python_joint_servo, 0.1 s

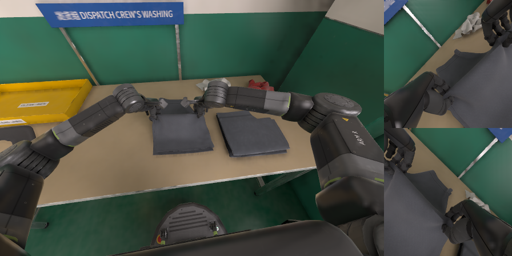R joints 84 38 -87 106 -132 71 -115, 533 -110 89, 0 0 -100, 99 14 0, 3, tips 19 42 121, 24 60 126, 4 59 126, -12 53 122, -28 54 109. L joints 69 34 -67 101 44 -76 47, 546 97 88, 0 0 -100, -97 26 0, 0, tips 18 -43 122, 21 -60 126, 4 -56 125, -12 -52 122, -28 -53 109. Torso joints 262. Base. Head -8 48. Camera 103 -11 545, 61 -9 -79, -14 -99 1
right.servo_j([1.464, 0.668, -1.524, 1.843, -2.295, 1.237, -2.008])
right.gripper.move(0.003)
right.move_thumb(0.019, 0.042, 0.121)
right.move_index(0.024, 0.060, 0.126)
right.move_middle(0.004, 0.059, 0.126)
right.move_ring(-0.012, 0.053, 0.122)
right.move_little(-0.028, 0.054, 0.109)
left.servo_j([1.199, 0.591, -1.164, 1.770, 0.774, -1.325, 0.815])
left.gripper.move(0.000)
left.move_thumb(0.018, -0.043, 0.122)
left.move_index(0.021, -0.060, 0.126)
left.move_middle(0.004, -0.056, 0.125)
left.move_ring(-0.012, -0.052, 0.122)
left.move_little(-0.028, -0.053, 0.109)
torso.move(0.262)
base.move(0.000, 0.000, 0.000)
head.move(-0.139, 0.837)

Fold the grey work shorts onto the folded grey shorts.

right.servo_j([1.514, 0.679, -1.501, 1.875, -2.277, 1.269, -2.019])
right.gripper.move(0.000)
right.move_thumb(0.019, 0.065, 0.110)
right.move_index(0.020, 0.040, 0.118)
right.move_middle(0.004, 0.049, 0.121)
right.move_ring(-0.012, 0.053, 0.121)
left.servo_j([1.256, 0.595, -1.153, 1.805, 0.790, -1.371, 0.833])
left.move_thumb(0.019, -0.066, 0.110)
left.move_index(0.020, -0.038, 0.118)
left.move_middle(0.004, -0.047, 0.121)
left.move_ring(-0.013, -0.050, 0.122)
left.move_little(-0.027, -0.052, 0.109)
torso.move(0.263)
